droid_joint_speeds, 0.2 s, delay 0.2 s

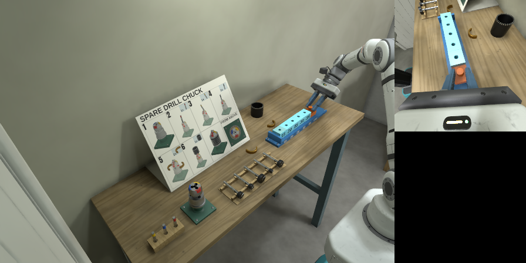R joints 43 42 83 36 85 -137, 540 -267 961, 12 69 -71, 99 -17 1, 24. Torso joints 456. Base. Camera 2 753 1690, 65 -45 -61, -63 -77 -9

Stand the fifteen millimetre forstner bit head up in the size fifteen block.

[0.04, -0.02, -0.11, -0.07, 0.13, 0.04, 0.71, 0.000, 0.000, 0.000, 0.00]
